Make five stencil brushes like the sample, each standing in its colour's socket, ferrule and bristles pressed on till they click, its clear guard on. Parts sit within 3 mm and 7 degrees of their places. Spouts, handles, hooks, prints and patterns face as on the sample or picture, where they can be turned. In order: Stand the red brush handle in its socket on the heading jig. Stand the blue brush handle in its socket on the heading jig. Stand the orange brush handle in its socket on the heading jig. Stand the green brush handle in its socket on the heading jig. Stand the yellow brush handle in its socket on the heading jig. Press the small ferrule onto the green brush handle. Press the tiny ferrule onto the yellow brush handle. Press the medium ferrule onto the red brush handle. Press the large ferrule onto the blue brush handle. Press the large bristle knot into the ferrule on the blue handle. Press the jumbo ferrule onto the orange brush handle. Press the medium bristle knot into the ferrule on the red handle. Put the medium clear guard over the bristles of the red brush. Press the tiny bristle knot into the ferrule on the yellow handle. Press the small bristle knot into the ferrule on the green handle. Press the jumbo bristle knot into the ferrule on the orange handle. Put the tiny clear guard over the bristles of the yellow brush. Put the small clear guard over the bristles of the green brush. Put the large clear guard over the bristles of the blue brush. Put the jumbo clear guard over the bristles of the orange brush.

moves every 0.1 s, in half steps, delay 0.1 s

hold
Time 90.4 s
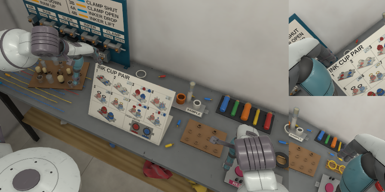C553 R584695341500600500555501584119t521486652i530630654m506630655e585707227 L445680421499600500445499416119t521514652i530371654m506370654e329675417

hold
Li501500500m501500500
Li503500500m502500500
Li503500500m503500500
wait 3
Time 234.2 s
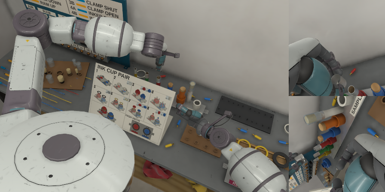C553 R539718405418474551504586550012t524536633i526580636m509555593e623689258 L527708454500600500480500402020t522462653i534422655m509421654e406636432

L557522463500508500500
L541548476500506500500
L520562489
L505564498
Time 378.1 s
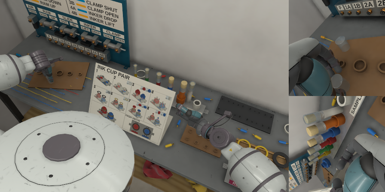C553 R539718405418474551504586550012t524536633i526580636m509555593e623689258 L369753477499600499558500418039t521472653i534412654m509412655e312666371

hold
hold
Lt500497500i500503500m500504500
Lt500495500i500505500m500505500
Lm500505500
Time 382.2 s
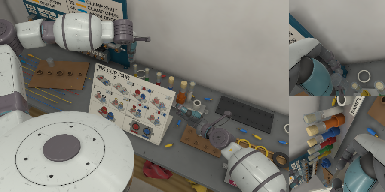C553 R539718405418474551504586550012t524536633i526580636m509555593e623689258 L493702470499600500499500400024t522465653i534421654m509420654e378642427

L607476458501516498500e583472520
L604476455501516498500e582474517
L600478449500516500500e583482515
L596480447500516500500e580482512
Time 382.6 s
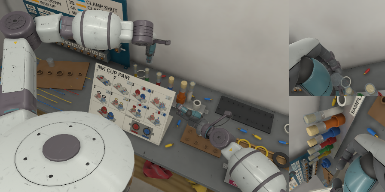C553 R539718405418474551504586550012t524536633i526580636m509555593e623689258 L517696459499600500486500401024t522465653i534421654m509420654e396637430

L591480449501514498500e575484508
L579494457501512498500e567490506
L563518464500510500500e556506506
L545542476500508500500e541516506
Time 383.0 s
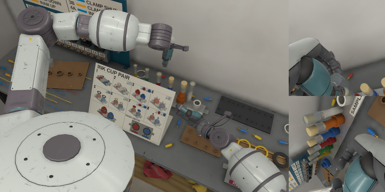C553 R539718404418474551504586550012t524536633i526580636m509555593e623689258 L533697450499600500478500402024t522465653i534421654m509420654e410635432

L525562487e526526506
L508566497499502497500e508530506
L500552500e500526504
L497532501500500500500e501514503
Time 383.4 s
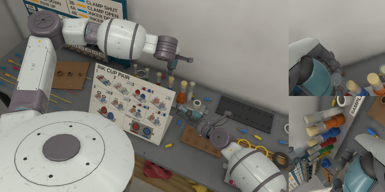C553 R539718405418474551504587550012t524536633i526580636m509555593e623689258 L535708449499600500476500403024t521465653i534421654m509420654e414640433

hold
hold
hold
L500500500
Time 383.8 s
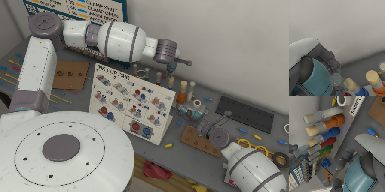C553 R539718405418474551504586550012t524536633i526580636m509555593e623689258 L535710449499600500477500403024t521465653i534421654m509420654e414640433

L502504501
L509508504499500497500
L513512505
L515514506501500498500
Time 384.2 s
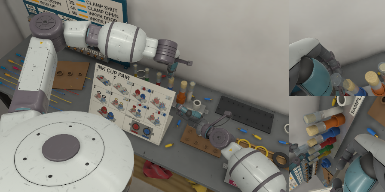C553 R539718405418474551504586550012t524536633i526580636m509555593e623689258 L536711450500600500477500403024t521465653i534421654m509420654e415642433

L511514505501500498500
L506514502
L500516500
L498522499
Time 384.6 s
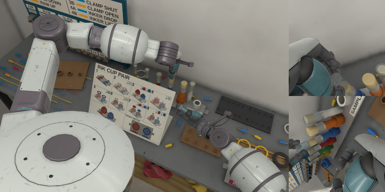C553 R539718405418474551504586550012t524536633i526580636m509555593e623689258 L537714450501600500477500403024t521465653i534421654m509420654e416643434

L500528500
L500534500
L500540500e504512502
L500542500
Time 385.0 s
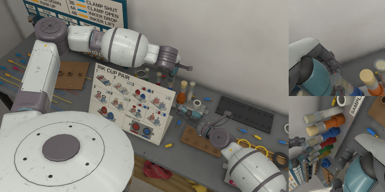C553 R539718405418474551504586550012t524536633i526580636m509555593e623689258 L537722451501600500477500403024t522465653i534421654m509420654e417647434

L502538501
L500538500
L500530500
hold
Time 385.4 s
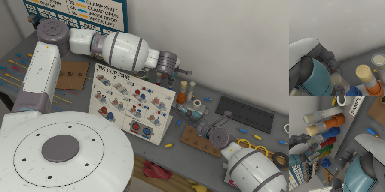C553 R538718404418474551504586550012t524536633i526580636m509555593e623689258 L538725450501600501477501403024t521465653i534421654m509421654e417649434

L499518502
L499508502
L499500502
L500494500
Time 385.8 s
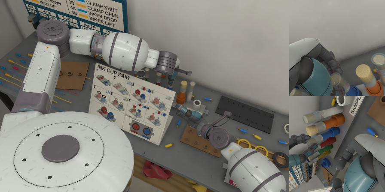C553 R539718405418474551504586550012t524536633i526580636m509555593e623689258 L538725450501600500477500403024t521465653i534421654m509421654e417649434

L498490499
Le498490499
L500494500
hold
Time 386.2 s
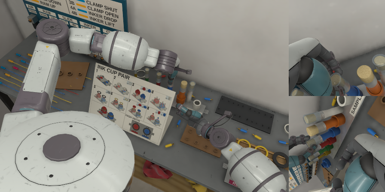C553 R539718405418474551504586550012t524536633i526580636m509555593e623689258 L537724450501600500477500403024t521465653i534421654m509420654e417648434

hold
hold
L500504500
L500508500
hold
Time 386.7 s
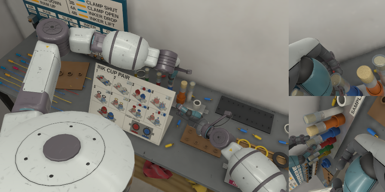C553 R539718405418474551504586550012t524536633i526580636m509555593e623689258 L538724450501600500477500403024t521465653i534421654m509420654e417648434

hold
L500500500
hold
Lt501488497i499505498m500506498
Lt500496499i500502499m500502499
Lt500501500i500499500m500499500
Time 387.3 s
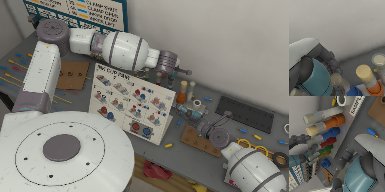C553 R539718405418474551504586550012t524536633i526580636m509555593e623689258 L538725450501600500477500403025t521466653i534421654m509420654e417648434

hold
Lt500501500i500499500m500499500
Li500499500m500499500
Lt500503500i500497500m500497500
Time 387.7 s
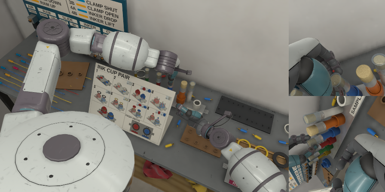C553 R539718405418474551504586550012t524536633i526580636m509555593e623689258 L538725450501600500477500403029t521468653i534419654m509418654e417648434

Lt500507500i500492500m500492500
Li500492500m500492500
Lt500503500m500495500
hold
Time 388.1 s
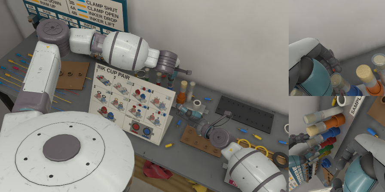C553 R539718405418474551504586550012t524536633i526580636m509555593e623689258 L538725450501600500477500403043t521474653i534411655m509410654e417648434

hold
L500498500
L500486500
L500468500
L498444499e491468496
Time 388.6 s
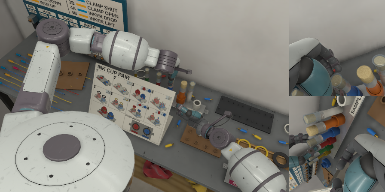C553 R539718405418474551504586550012t524536633i526580636m509555593e623689258 L537721450501600500477500403043t521474653i534410655m509410654e417647434

L496428500e489464495
L482422506500498500500e481464494
L463438510500496500500e466474494
L444460520500492500500e444480494
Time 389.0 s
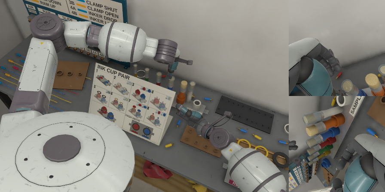C553 R539718405418474551504586550012t524536633i526580636m509555593e623689258 L533706452501600501479501402043t521474653i534410655m509410654e412640433

L425488525499490502500e433494494
L409506531499488502500e425508492
L401512534500486500500e416510488
L397516535500486500500e413516485
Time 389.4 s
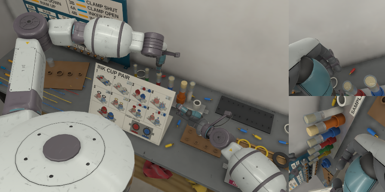C553 R539718405418474551504587550012t524536633i526580636m509555593e623689258 L513707458501600500488501401043t521474653i534410655m509410654e397641431

L397514535500486500500e408514481
L395518534499484502500e413516479
L394518536499484502500e417518476
L394514536499486502500e417516471
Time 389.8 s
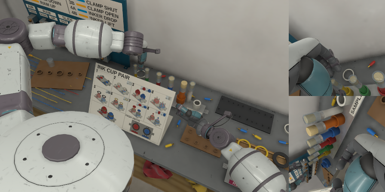C553 R539718405418474551504586550012t524536633i526580636m509555593e623689258 L492711465501600500498500400043t521474653i534410655m509410654e378644427

L394516536499486502500e415518469
L394514536500484500500e423518466
L393518533499484502500e426518465
L394512536500486500500
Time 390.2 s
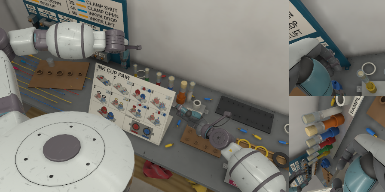C553 R539717405418474551504586551012t524536633i526580636m509555593e623688258 L472713472501600500508500400043t521474653i534410655m509410654e361648420

L393524533499486502500
L396514536500486500500
L394516536499486502500
L394516536499484502500e440516457
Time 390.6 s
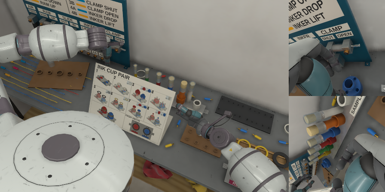C553 R539718405418474551504586550012t524536633i526580636m509555593e623688258 L450717479501600499518499402043t521474653i534410655m509410654e347653411

L394516536502484501500e444512457
L395516534502484501500e449514457
L393516533500486500500e451518456
L395514534500486500500e457518458
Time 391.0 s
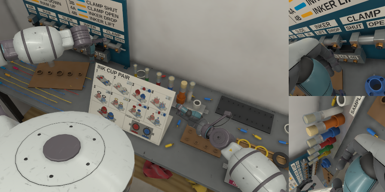C553 R539718405418474551504586550012t524536633i526580636m509555593e623689258 L428720486501600500528499404043t521474653i534410655m509410654e335656402

L394516536499486502500e460514461
L394516536501486503500
L394516536502484501500
L395516534500484500500
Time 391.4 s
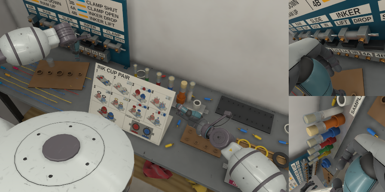C553 R539718405418474551504586550012t524536633i526580636m509555593e623689258 L406724493500600499538499408043t521474653i534410655m509410654e328659394

L393516533500484500500
L393516533501486503500
L395516534501486503500
L397514533502486501500
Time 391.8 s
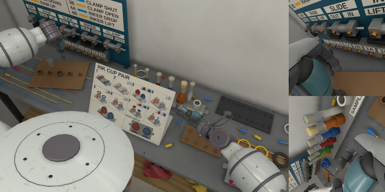C553 R539718405418474551504586550012t524536633i526580636m509555593e623689258 L383727500500600499548499412043t521474653i534410655m509410654e323661388

L402518532500486500500
L410530529500488500500
L425544525502490501500
L447560517502492501500
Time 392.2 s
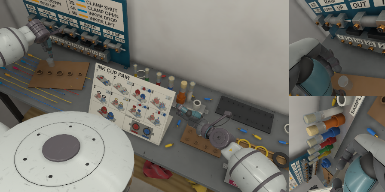C553 R539718405418474551504586550012t524536633i526580636m509555593e623689258 L365733506501600499556499417043t521474653i534410655m509410654e321662385

L469566511
L488558503501498503500
L497540501
L502520501
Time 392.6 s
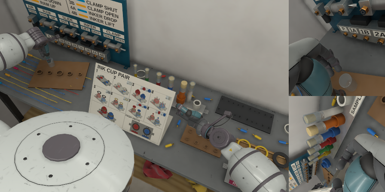C553 R539718405418474551504586550012t524536633i526580636m509555593e623689258 L361745508500600499557500418043t521474653i534410655m509410654e322662387

hold
hold
hold
L502506510
L506512518
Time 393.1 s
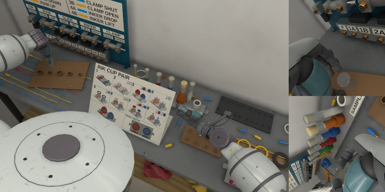C553 R539718405418474551504586550012t524536633i526580636m509555593e623689258 L360745508500600499557500418043t521474653i534410655m509410654e323662388

L506522518
L502528510
L499530502
L500526500
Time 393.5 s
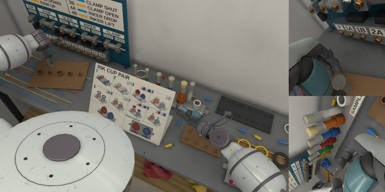C553 R539718405418474551504587550012t524536633i526580636m509555593e623689258 L361750511499600499557500418043t521474653i534410655m509410654e325663391

L500516500
hold
hold
hold
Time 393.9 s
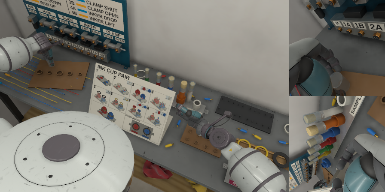C553 R539718405418474551504586550012t524536633i526580636m509555593e623689258 L361753511500600499557500418043t521473653i534411655m509410654e326663391

Lt500499500i500502500m500501500
Lt500496500i500505500m500505500
hold
Lt500496500i500505500m500505500
Lt500497500i500505500m500505500
Lt500497500i500505500m500505500
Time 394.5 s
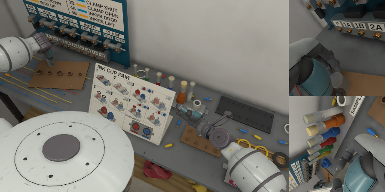C553 R539718405418474551504586550012t524536633i526580636m509555593e623689258 L361753511500600499557500418033t521470653i534416655m509416654e326663391

Lt500502500i499499500m500501500
Lt501494499i499502499m500501499
Lt501488497i499505498m500504498
Lt502483496i499508498m500507497
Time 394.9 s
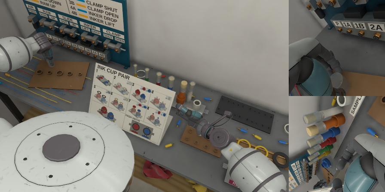C553 R539718405418474551504586550012t524536633i526580636m509555593e623689258 L361753511500600499557500418032t521469653i534417654m509418654e326663391

L500498500t501485497i499508498
L500484500
L502466501
L501442498
